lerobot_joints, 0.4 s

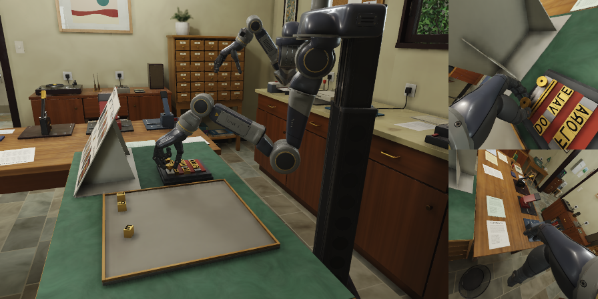R joints 93 72 -43 122 75 -108 27, 340 -401 312, 0 0 -100, 97 -26 0, 96, tips 15 -12 123, 21 106 124, 4 106 125, -13 107 122, -28 104 102. L joints -7 15 3 101 -3 -80 4, 511 165 51, -1 0 -100, -100 0 1, 19, tips 15 -29 124, 24 -63 125, 6 -63 124, -10 -43 56, -22 -42 51. Torso joints 582. Base. Camera 297 1156 446, 3 -95 -32, -100 -4 2
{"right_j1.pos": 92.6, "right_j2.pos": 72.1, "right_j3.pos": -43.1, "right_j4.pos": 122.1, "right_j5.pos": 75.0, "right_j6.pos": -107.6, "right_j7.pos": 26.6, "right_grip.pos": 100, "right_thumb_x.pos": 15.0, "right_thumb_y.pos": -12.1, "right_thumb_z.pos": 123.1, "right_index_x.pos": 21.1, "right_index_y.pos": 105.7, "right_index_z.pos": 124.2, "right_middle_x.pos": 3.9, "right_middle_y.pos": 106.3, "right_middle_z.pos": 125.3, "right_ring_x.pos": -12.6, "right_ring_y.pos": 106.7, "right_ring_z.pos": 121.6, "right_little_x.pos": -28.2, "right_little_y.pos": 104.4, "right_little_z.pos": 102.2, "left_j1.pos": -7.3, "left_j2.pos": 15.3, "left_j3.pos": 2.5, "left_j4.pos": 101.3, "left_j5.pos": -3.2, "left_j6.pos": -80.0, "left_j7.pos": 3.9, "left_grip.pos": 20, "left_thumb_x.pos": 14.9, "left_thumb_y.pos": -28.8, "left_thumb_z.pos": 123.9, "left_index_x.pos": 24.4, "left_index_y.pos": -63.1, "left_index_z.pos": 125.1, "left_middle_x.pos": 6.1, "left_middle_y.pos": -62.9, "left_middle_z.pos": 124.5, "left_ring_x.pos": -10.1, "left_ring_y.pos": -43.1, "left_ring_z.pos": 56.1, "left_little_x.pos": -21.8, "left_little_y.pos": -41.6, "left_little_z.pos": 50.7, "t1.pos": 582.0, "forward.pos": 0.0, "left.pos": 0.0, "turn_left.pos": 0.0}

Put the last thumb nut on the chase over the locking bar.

{"right_j1.pos": 92.6, "right_j2.pos": 72.1, "right_j3.pos": -43.0, "right_j4.pos": 122.1, "right_j5.pos": 75.0, "right_j6.pos": -107.6, "right_j7.pos": 26.6, "right_grip.pos": 100, "right_thumb_x.pos": 14.9, "right_thumb_y.pos": -12.0, "right_thumb_z.pos": 123.1, "right_index_x.pos": 21.1, "right_index_y.pos": 105.6, "right_index_z.pos": 124.2, "right_middle_x.pos": 3.9, "right_middle_y.pos": 106.3, "right_middle_z.pos": 125.3, "right_ring_x.pos": -12.6, "right_ring_y.pos": 106.7, "right_ring_z.pos": 121.6, "right_little_x.pos": -28.2, "right_little_y.pos": 104.3, "right_little_z.pos": 102.2, "left_j1.pos": -1.9, "left_j2.pos": 16.3, "left_j3.pos": 4.0, "left_j4.pos": 99.7, "left_j5.pos": 11.4, "left_j6.pos": -81.3, "left_j7.pos": -18.5, "left_grip.pos": 4, "left_thumb_x.pos": 16.4, "left_thumb_y.pos": -44.4, "left_thumb_z.pos": 119.2, "left_index_x.pos": 22.5, "left_index_y.pos": -53.3, "left_index_z.pos": 122.1, "left_middle_x.pos": 5.6, "left_middle_y.pos": -56.9, "left_middle_z.pos": 122.3, "left_ring_x.pos": -10.2, "left_ring_y.pos": -43.3, "left_ring_z.pos": 56.0, "left_little_x.pos": -21.2, "left_little_y.pos": -41.2, "left_little_z.pos": 50.9, "t1.pos": 582.1, "forward.pos": -0.1, "left.pos": 0.1, "turn_left.pos": 0.0}
